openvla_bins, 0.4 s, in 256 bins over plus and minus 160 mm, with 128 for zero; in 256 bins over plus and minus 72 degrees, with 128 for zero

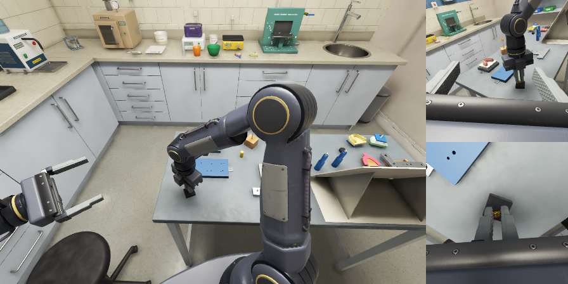R -91 176 686, 0 71 70, 74 48 -48, 11. L -321 97 464, 79 -38 48, 57 75 -35, 110. Base. Camera 644, 0 -71 -70

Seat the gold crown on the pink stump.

134 72 97 140 117 124 1 128 128 128 128 128 128 255 128 128 128
